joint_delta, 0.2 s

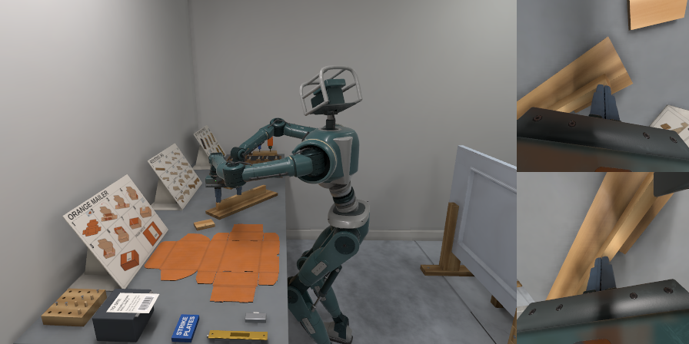R joints 102 1 -115 76 -72 70 137, 471 43 71, 3 0 -100, 92 39 2, 0. L joints 83 35 -86 85 -96 87 -17, 522 168 71, 3 -2 -100, 92 39 2, 0. Torso joints 359. Base. Camera -249 1439 656, 38 -88 -29, -92 -39 -3

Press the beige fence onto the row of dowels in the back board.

R472490486478493488490505 L476490488475491479487505 T497 B500500500
